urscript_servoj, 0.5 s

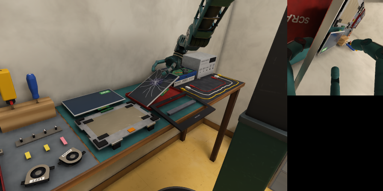R joints 43 36 47 18 -99 -133, 435 -157 951, 1 90 -44, 0 44 90, 74, tips 0 -51 153, 37 21 152, -37 21 152. Torso joints 803. Base. Camera -158 534 1269, 64 -62 -45, -67 -74 6
servoj([0.7555, 0.6322, 0.8186, 0.3071, -1.7343, -2.3164])
rq_move(127)
set_thumb([0.000, -0.051, 0.153])
set_index([0.037, 0.021, 0.152])
set_middle([-0.037, 0.021, 0.152])
set_torso([0.803])
set_base([0.000, 0.000, 0.0000])

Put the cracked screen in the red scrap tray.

servoj([0.7598, 0.6345, 0.8726, 0.2700, -1.7601, -2.3086])
rq_move(125)
set_thumb([0.000, -0.045, 0.148])
set_index([0.040, 0.023, 0.152])
set_middle([-0.040, 0.023, 0.152])
